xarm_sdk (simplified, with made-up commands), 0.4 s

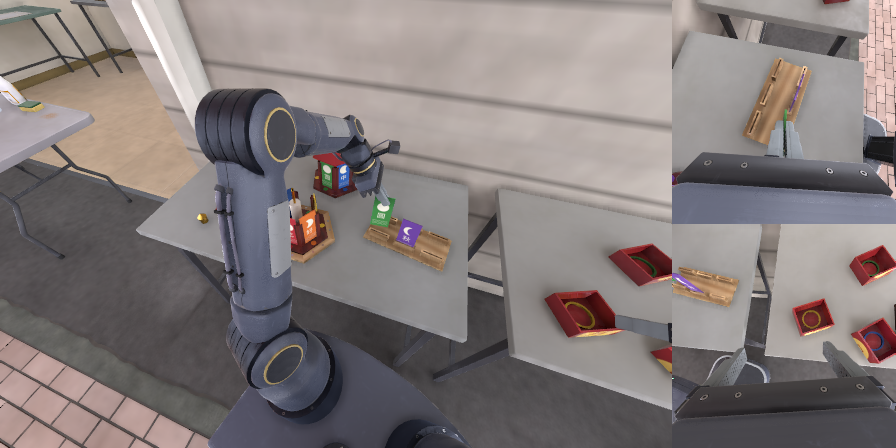R 409 -328 279, 46 21 -86, 41 -91 0, 110. L 519 191 178, 19 -51 -84, -94 -34 0, 2. Camera 36 41 674, 53 34 -78, 55 -84 0
right.set_servo_cartesian([408.5, -327.9, 278.7, -180.0, -30.1, 24.2])
right.set_gripper_position(850)
left.set_servo_cartesian([518.9, 191.2, 177.6, -179.8, -33.1, -70.4])
left.set_gripper_position(16)

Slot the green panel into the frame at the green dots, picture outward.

right.set_servo_cartesian([408.3, -327.9, 278.8, -180.1, -30.1, 24.3])
left.set_servo_cartesian([519.1, 201.8, 199.4, -179.5, -32.3, -56.6])
left.set_gripper_position(0)
